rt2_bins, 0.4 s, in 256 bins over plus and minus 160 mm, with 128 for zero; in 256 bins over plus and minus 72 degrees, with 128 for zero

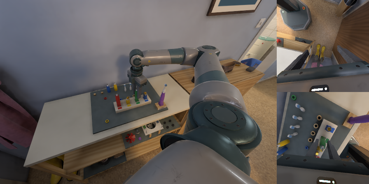R 472 -392 98, 0 0 -100, -99 12 0, 39. L 471 479 257, 0 0 -100, 0 100 0, 128. Base. Head -44 44. Camera 113 -57 598, 51 -50 -70, -70 -72 0

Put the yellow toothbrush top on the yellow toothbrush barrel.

0 128 128 167 128 128 199 177 128 128 128 128 128 128 0 128 128 128 128 128
